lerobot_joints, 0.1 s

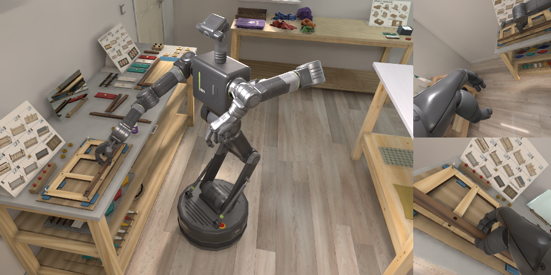R joints 69 -1 -65 43 20 -89 90, 646 -86 73, 2 0 -100, 64 -77 1, 17, tips 15 32 124, 23 63 125, 6 63 125, -10 36 61, -21 39 53. L joints 27 128 -19 118 -49 49 172, 333 396 361, 0 -1 -100, -95 30 0, 46, tips 15 -16 124, 24 -77 125, 6 -77 125, -10 -40 66, -22 -39 60. Torso joints 384. Base. Camera 967 1093 1119, -50 -61 -62, -78 63 1
{"right_j1.pos": 68.9, "right_j2.pos": -1.5, "right_j3.pos": -64.8, "right_j4.pos": 42.9, "right_j5.pos": 19.6, "right_j6.pos": -89.4, "right_j7.pos": 89.6, "right_grip.pos": 18, "right_thumb_x.pos": 14.9, "right_thumb_y.pos": 31.5, "right_thumb_z.pos": 124.2, "right_index_x.pos": 23.4, "right_index_y.pos": 63.3, "right_index_z.pos": 125.2, "right_middle_x.pos": 5.8, "right_middle_y.pos": 63.4, "right_middle_z.pos": 125.1, "right_ring_x.pos": -9.7, "right_ring_y.pos": 35.5, "right_ring_z.pos": 61.3, "right_little_x.pos": -21.1, "right_little_y.pos": 39.5, "right_little_z.pos": 53.4, "left_j1.pos": 27.0, "left_j2.pos": 128.1, "left_j3.pos": -18.5, "left_j4.pos": 118.3, "left_j5.pos": -49.4, "left_j6.pos": 48.7, "left_j7.pos": 172.3, "left_grip.pos": 48, "left_thumb_x.pos": 14.8, "left_thumb_y.pos": -16.1, "left_thumb_z.pos": 124.2, "left_index_x.pos": 23.7, "left_index_y.pos": -76.9, "left_index_z.pos": 125.2, "left_middle_x.pos": 5.7, "left_middle_y.pos": -77.0, "left_middle_z.pos": 124.8, "left_ring_x.pos": -10.2, "left_ring_y.pos": -39.9, "left_ring_z.pos": 65.7, "left_little_x.pos": -21.6, "left_little_y.pos": -38.9, "left_little_z.pos": 59.8, "t1.pos": 384.1, "forward.pos": 0.0, "left.pos": 0.0, "turn_left.pos": 0.0}

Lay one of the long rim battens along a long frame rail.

{"right_j1.pos": 69.6, "right_j2.pos": -1.3, "right_j3.pos": -67.2, "right_j4.pos": 42.3, "right_j5.pos": 22.0, "right_j6.pos": -88.7, "right_j7.pos": 90.6, "right_grip.pos": 2, "right_thumb_x.pos": 16.3, "right_thumb_y.pos": 48.7, "right_thumb_z.pos": 118.5, "right_index_x.pos": 22.3, "right_index_y.pos": 54.6, "right_index_z.pos": 122.4, "right_middle_x.pos": 5.5, "right_middle_y.pos": 54.5, "right_middle_z.pos": 121.4, "right_ring_x.pos": -9.8, "right_ring_y.pos": 35.5, "right_ring_z.pos": 61.1, "right_little_x.pos": -20.8, "right_little_y.pos": 39.5, "right_little_z.pos": 53.6, "left_j1.pos": 27.0, "left_j2.pos": 128.1, "left_j3.pos": -18.5, "left_j4.pos": 118.3, "left_j5.pos": -49.4, "left_j6.pos": 48.8, "left_j7.pos": 172.3, "left_grip.pos": 48, "left_thumb_x.pos": 14.9, "left_thumb_y.pos": -16.4, "left_thumb_z.pos": 124.2, "left_index_x.pos": 23.7, "left_index_y.pos": -76.2, "left_index_z.pos": 125.1, "left_middle_x.pos": 5.8, "left_middle_y.pos": -76.9, "left_middle_z.pos": 124.9, "left_ring_x.pos": -10.4, "left_ring_y.pos": -40.1, "left_ring_z.pos": 65.8, "left_little_x.pos": -21.3, "left_little_y.pos": -39.1, "left_little_z.pos": 59.1, "t1.pos": 383.6, "forward.pos": -0.1, "left.pos": 0.0, "turn_left.pos": 0.0}
